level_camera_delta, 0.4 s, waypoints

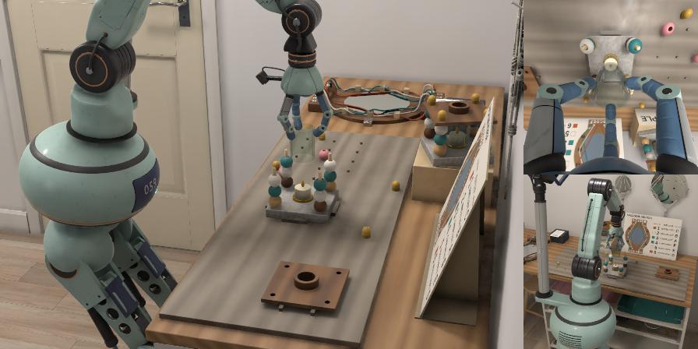R 69 656 1657, -1 100 0, 72 1 69, 50, tips 0 -34 146, 29 17 146, -28 16 145. Base. Camera 1640, -1 42 91, 100 3 0

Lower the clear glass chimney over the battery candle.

R500508500500500500485t500510497i488491496m511494497
